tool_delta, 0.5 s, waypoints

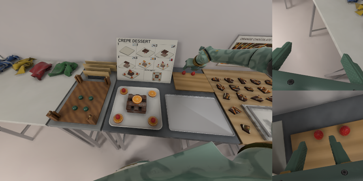R 392 453 598, 5 83 55, 100 0 -8, 46. L -668 177 -62, -63 65 43, 57 1 82, 102. Base. Head -15 50. Camera 549, 0 77 64, 100 0 0

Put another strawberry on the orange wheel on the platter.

R494500564500500500500 L500501501 B500500500
